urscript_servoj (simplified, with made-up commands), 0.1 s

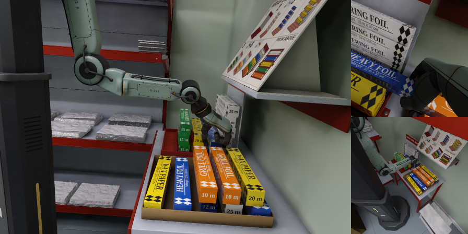R joints 50 3 85 15 -49 1, 472 -354 870, 22 16 -96, 61 -79 1, 34, tips 20 19 148, 20 92 150, 8 52 88, -14 48 81. Torso joints 827. Base. Camera -382 -790 1210, 77 59 -25, 62 -78 7
servoj([0.8805, 0.0437, 1.4833, 0.2614, -0.8622, 0.0204])
rq_move(179)
set_thumb([0.020, 0.019, 0.148])
set_index([0.020, 0.092, 0.150])
set_middle([0.008, 0.052, 0.088])
set_ring([-0.014, 0.048, 0.081])
set_torso([0.827])
set_base([0.000, 0.000, 0.0000])

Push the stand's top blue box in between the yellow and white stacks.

servoj([0.9122, 0.0461, 1.4990, 0.2413, -0.8935, -0.0099])
rq_move(180)
set_middle([0.008, 0.053, 0.089])
set_ring([-0.014, 0.049, 0.080])
set_base([0.000, 0.000, -0.0002])
